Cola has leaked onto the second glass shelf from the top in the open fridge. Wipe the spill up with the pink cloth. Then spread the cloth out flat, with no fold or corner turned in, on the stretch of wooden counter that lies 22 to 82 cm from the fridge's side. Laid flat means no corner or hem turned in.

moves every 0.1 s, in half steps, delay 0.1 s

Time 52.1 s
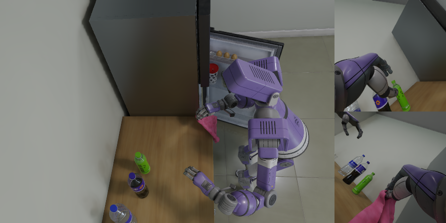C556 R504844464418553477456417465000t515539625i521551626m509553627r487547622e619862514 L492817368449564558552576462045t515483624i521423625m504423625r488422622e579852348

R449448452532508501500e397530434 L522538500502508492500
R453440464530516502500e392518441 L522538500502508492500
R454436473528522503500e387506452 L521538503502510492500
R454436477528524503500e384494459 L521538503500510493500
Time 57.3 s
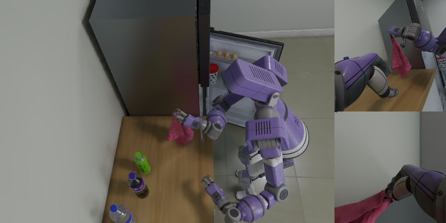C556 R474800445428505569455421458000t515539625i521551626m509553627r487547622e540846488 L515855370485570570560563450045t515483624i521423625m504423625r488422622e596856356

hold
hold
hold
hold
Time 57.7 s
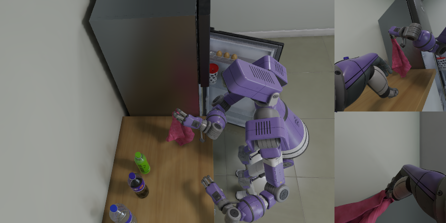C556 R474800445428505569455421458000t515539625i521551626m509553627r487547622e540846488 L515855370485570570560563450045t515483624i521423625m504423625r488422622e596856356

hold
hold
hold
hold
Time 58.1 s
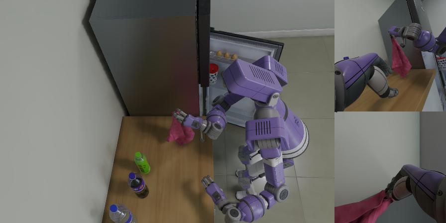C556 R474800445428505569455421458000t515539625i521551626m509553627r487547622e540846488 L515855370485570570560563450045t515483624i521423625m504423625r488422622e596856356

hold
hold
hold
hold
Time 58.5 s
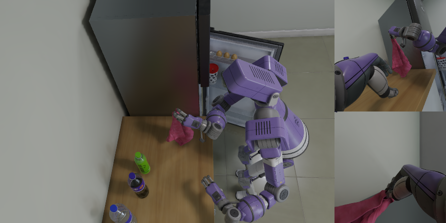C556 R474800445428505569455421458000t515539625i521551626m509553627r487547622e540846488 L515855370485570570560563450045t515483624i521423625m504423625r488422622e596856356

hold
hold
hold
hold
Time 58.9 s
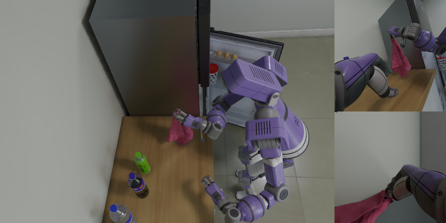C556 R474800445428505569455421458000t515539625i521551626m509553627r487547622e540846488 L515855370485570570560563450045t515483624i521423625m504423625r488422622e596856356

hold
hold
hold
hold
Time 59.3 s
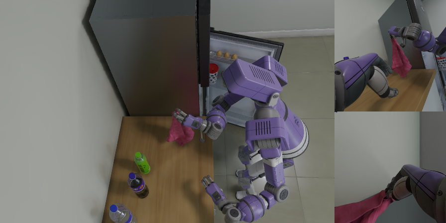C556 R474800445428505569455421458000t515539625i521551626m509553627r487547622e540846488 L515855370485570570560563450045t515483624i521423625m504423625r488422622e596856356

hold
hold
hold
hold
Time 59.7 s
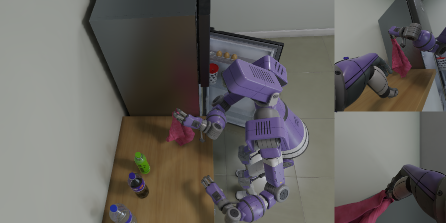C556 R474800445428505569455421458000t515539625i521551626m509553627r487547622e540846488 L515855370485570570560563450045t515483624i521423625m504423625r488422622e596856356

hold
hold
hold
hold
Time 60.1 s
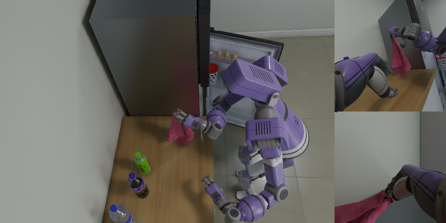C556 R474800445428505569455421458000t515539625i521551626m509553627r487547622e540846488 L515855370485570570560563450045t515483624i521423625m504423625r488422622e596856356

hold
hold
hold
hold
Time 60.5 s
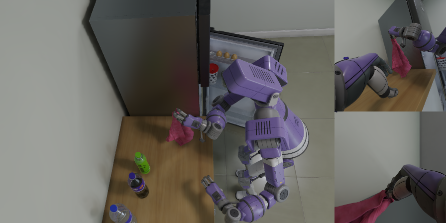C556 R474800445428505569455421458000t515539625i521551626m509553627r487547622e540846488 L515855370485570570560563450045t515483624i521423625m504423625r488422622e596856356

L497500507503498498500
L493502514507496496500
L489504527513490491500
L485504539519486490500
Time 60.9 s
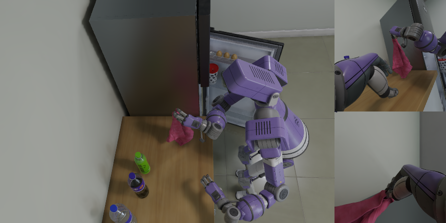C556 R474800445428505569455421458000t515539625i521551626m509553627r487547622e540846488 L514855372485568572562563454045t515483624i521423625m504423625r488422622e596856357

L481504548526482488500
L478506555529480486500
L476506559530480483500
L477506560530480483500e522514548
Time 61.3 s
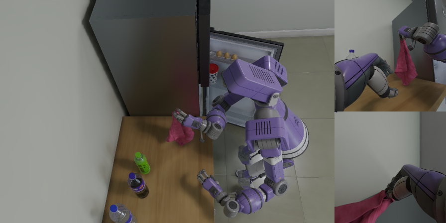C556 R474800445428505569454421458000t515539625i521551626m509553627r487547622e540846488 L510856383481555582573564474045t515483624i521423625m504423625r488422622e599860366

L477506560529478486500e534504533
L479506559529478486500e539496520
L478506558531480485500e535492513
L478506558531480485500e531492511
